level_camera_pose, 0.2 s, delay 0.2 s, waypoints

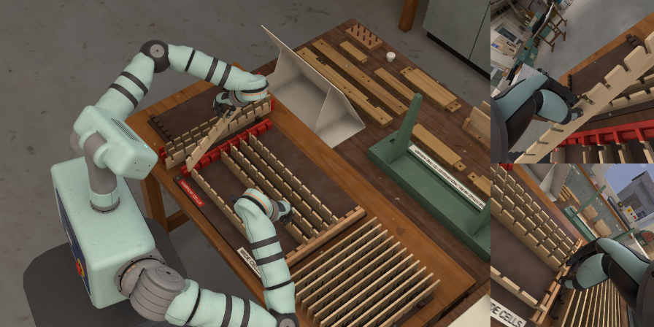R 84 1433 929, 0 100 0, 80 0 60, 20, tips 12 23 105, 17 56 105, 3 56 105. L -67 1450 1344, -3 100 0, 88 3 -48, 2, tips 13 -32 104, 18 -45 106, 3 -47 105. Base. Camera 1585, 0 78 62, 100 0 0
R521858482500600500580500560020t500500500i500500500m500500500 L483863586497600500588503452002t500500500i500500500m500500500 B500500500

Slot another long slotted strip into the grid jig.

R521858482501600500580500561020i501500500 L489862578497600499594503466001t501491497i499506497m500502498 B500500501
